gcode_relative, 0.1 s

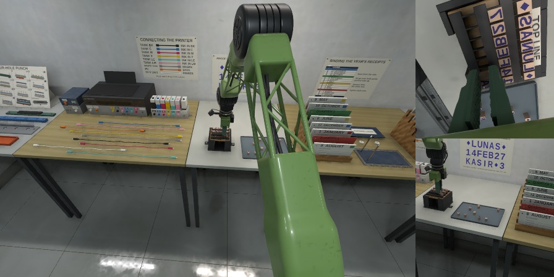R 894 170 97, 0 0 -100, 100 -1 0, 13. Base. Camera 25 201 794, 76 5 -64, 7 -100 0

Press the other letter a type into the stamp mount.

G91 G1 X0.0 Y0.0 Z-3.9 A0.0 B0.0 C0.0 S0.0
